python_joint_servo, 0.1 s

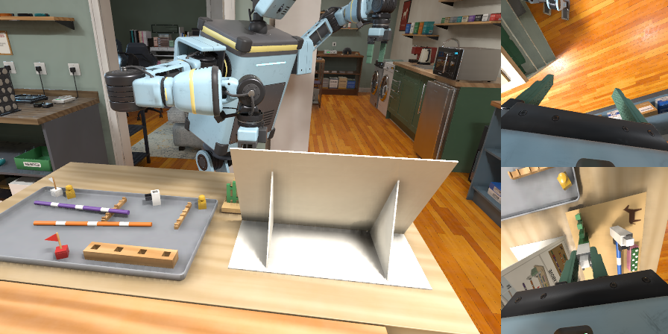R joints 94 77 -78 123 88 -92 10, 375 -369 994, -1 0 -100, -59 81 0, 22. L joints 19 119 18 109 124 -97 26, 347 430 1230, 0 0 -100, 0 100 0, 110. Torso joints 473. Base. Camera 918 -953 1339, -62 68 -40, 73 68 1
right.servo_j([1.646, 1.340, -1.353, 2.149, 1.528, -1.598, 0.177])
right.gripper.move(0.022)
left.servo_j([0.325, 2.077, 0.322, 1.901, 2.164, -1.694, 0.447])
left.gripper.move(0.110)
torso.move(0.473)
base.move(0.000, 0.000, 0.000)

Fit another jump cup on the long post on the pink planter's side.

right.servo_j([1.645, 1.344, -1.353, 2.150, 1.528, -1.598, 0.175])
right.gripper.move(0.039)
